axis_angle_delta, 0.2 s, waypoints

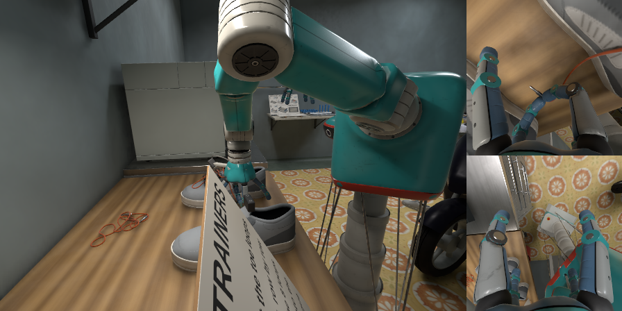R 303 -201 284, 1 0 -100, -94 34 -1, 126, tips 0 -73 123, 73 0 123, 0 72 123, -72 0 123. L 340 311 44, 0 1 -100, 69 -72 0, 0, tips 0 6 111, 86 0 116, 0 -7 111, -85 0 116. Base. Camera 100 817 364, 43 -85 -30, -89 -45 -3

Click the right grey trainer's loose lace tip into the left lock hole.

right position: 0.0 0.1 0.0; rotation: 0.92 0.13 0.36 0.7; thumb: 0.0 0.0 0.0; index: 0.0 0.0 0.0; middle: 0.0 0.1 0.0; ring: 0.0 0.0 0.0
left position: 2.2 0.0 7.0; thumb: 0.0 -1.1 -0.8; index: -0.1 0.0 0.0; middle: 0.0 1.7 -1.5; ring: 0.3 0.0 0.1
base: 0.0 0.0 -0.1
